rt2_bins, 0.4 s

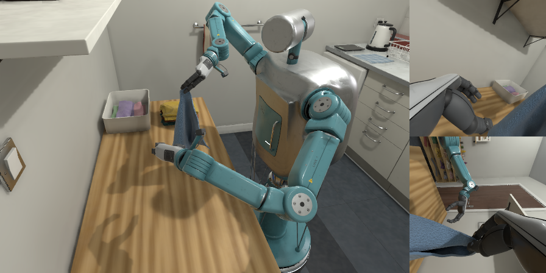R 464 -60 390, 76 2 -65, 23 93 30, 0, tips 19 40 125, 21 54 127, 4 44 125. L 548 103 256, -26 -85 -46, -95 30 -1, 47, tips 16 -16 124, 21 -78 125, 4 -78 125. Base. Camera 613 806 772, -21 -80 -56, -97 25 0

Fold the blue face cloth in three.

0 128 128 128 128 128 128 255 128 128 128 128 128 128 128 128 128 118 126 120 135 122 165 129 128 128 128 128 128 128 128 128 128 128 128 128
